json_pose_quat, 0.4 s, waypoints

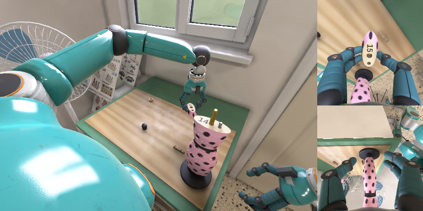R 428 -180 122, -11 55 -83, -98 -19 0, 64, tips 0 -41 145, 12 40 147, -12 40 147. L 584 133 144, 0 -1 -100, 76 -65 1, 29, tips 0 22 145, 12 -24 146, -12 -24 146. Base. Camera 118 -119 564, 55 55 -63, 71 -71 -1
{"right": {"position": [0.428, -0.180, 0.122], "rotation": [0.186, -0.737, 0.610, 0.226], "gripper": 0.064, "thumb": [0.000, -0.041, 0.145], "index": [0.012, 0.040, 0.147], "middle": [-0.012, 0.040, 0.147]}, "left": {"position": [0.584, 0.133, 0.144], "rotation": [0.005, 0.910, 0.415, 0.000], "gripper": 0.029, "thumb": [0.000, 0.022, 0.145], "index": [0.012, -0.024, 0.146], "middle": [-0.012, -0.024, 0.146]}, "base": [0.000, 0.000, 0.000]}

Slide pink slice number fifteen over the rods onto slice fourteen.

{"right": {"rotation": [0.187, -0.737, 0.610, 0.225], "gripper": 0.065}, "left": {"position": [0.512, 0.067, 0.279], "rotation": [0.004, 0.798, 0.603, -0.006], "gripper": 0.015, "thumb": [0.000, -0.002, 0.134], "index": [0.012, -0.005, 0.140], "middle": [-0.012, -0.005, 0.140]}}
